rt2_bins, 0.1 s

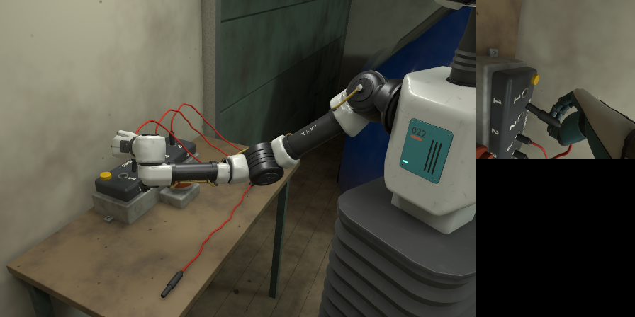R 431 -686 1050, -54 -73 -43, 80 -60 1, 12, tips 15 33 124, 23 60 125, 6 61 125, -10 43 56, -22 41 51. Base. Camera 731 331 1567, -49 -73 -47, -84 55 3

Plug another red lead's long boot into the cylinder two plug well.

0 123 117 127 118 136 132 255 128 128 128 128 128 128 128 128 128 128 128 128 128 128 128 128 128 128
